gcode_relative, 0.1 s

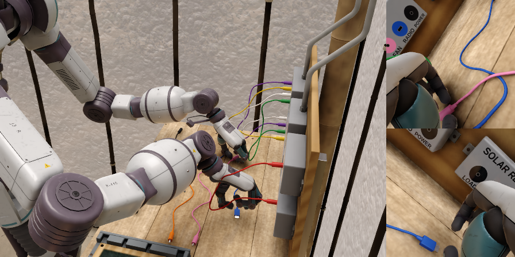R 698 -158 44, 6 -10 -99, 99 -11 7, 15, tips 24 34 133, 26 83 135, 9 55 93. L 714 159 1, 20 10 -97, -72 69 -8, 10, tips 24 -37 133, 26 -80 135, 8 -54 93. Base. Camera 571 -1039 872, -1 85 -52, 100 2 0

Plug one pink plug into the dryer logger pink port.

T2 G91 G1 X0.0 Y0.0 Z0.0 A0.0 B0.0 C0.0 S11.0
